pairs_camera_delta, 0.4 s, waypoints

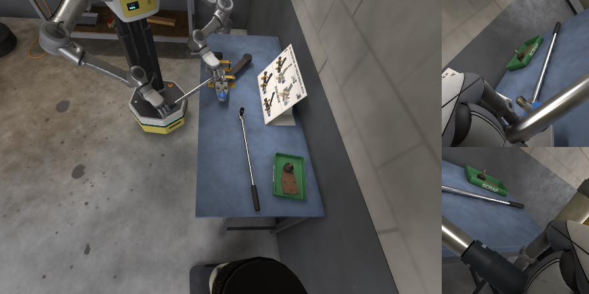R -295 -180 1127, 15 59 79, 69 52 -51, 6, tips 16 32 133, 25 57 135, 6 51 134, -11 60 131. L -34 -402 1235, 17 59 79, -66 -52 54, 0, tips 17 -41 133, 27 -56 135, 6 -49 131, -11 -50 129. Base. Camera 1025, 7 -50 -87

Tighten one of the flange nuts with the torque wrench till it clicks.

R: position x=+0 y=+0 z=+2 rotation rx=-0.3 ry=+0.0 rz=-0.6 grip=-6 thumb thumb_x=-4 thumb_y=+8 thumb_z=-2 index index_x=-1 index_y=-3 index_z=-1 middle middle_x=+0 middle_y=+0 middle_z=+0 ring ring_x=+0 ring_y=+0 ring_z=+0 | L: position x=-2 y=+0 z=+2 rotation rx=-0.2 ry=+0.5 rz=+0.2 thumb thumb_x=-5 thumb_y=-26 thumb_z=-11 index index_x=-7 index_y=+20 index_z=-9 middle middle_x=+0 middle_y=+2 middle_z=-1 ring ring_x=+0 ring_y=+4 ring_z=-2 | base forward=+0 left=+0 turn_left=+0.0
